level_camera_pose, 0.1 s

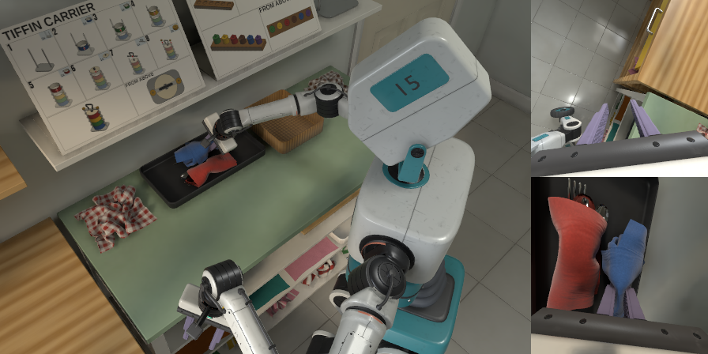R -196 1130 1176, -38 82 44, -53 -58 62, 15. L -141 1015 436, -25 97 -2, -93 -24 28, 51. Base. Camera 1942, 0 74 67, 100 0 0
R451783544462582544447442562015 L465754359475597498407476528051 B500500500

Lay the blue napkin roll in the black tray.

R451783544462582544447442562013
